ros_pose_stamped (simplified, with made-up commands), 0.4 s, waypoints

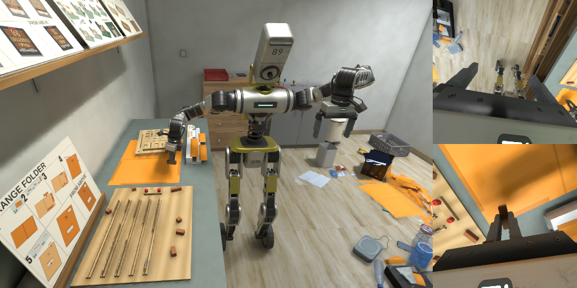R 152 -481 931, -3 -17 -99, -97 25 -1, 15. L 464 155 1226, 0 0 -100, 0 -100 0, 110. Base. Camera 1208 -337 1603, -87 7 -48, 8 100 2
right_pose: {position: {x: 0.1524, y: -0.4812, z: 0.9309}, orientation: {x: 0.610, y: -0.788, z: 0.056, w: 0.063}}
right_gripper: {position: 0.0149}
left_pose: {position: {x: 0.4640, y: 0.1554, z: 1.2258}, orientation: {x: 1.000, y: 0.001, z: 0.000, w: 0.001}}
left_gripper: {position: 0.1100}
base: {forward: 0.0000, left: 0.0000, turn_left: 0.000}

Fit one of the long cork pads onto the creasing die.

right_pose: {position: {x: 0.0060, y: -0.5293, z: 0.9300}, orientation: {x: 0.447, y: -0.890, z: 0.040, w: 0.075}}
right_gripper: {position: 0.0000}
left_pose: {position: {x: 0.4640, y: 0.1554, z: 1.2261}, orientation: {x: 1.000, y: 0.001, z: 0.000, w: 0.000}}
base: {forward: 0.0001, left: 0.0000, turn_left: 0.000}
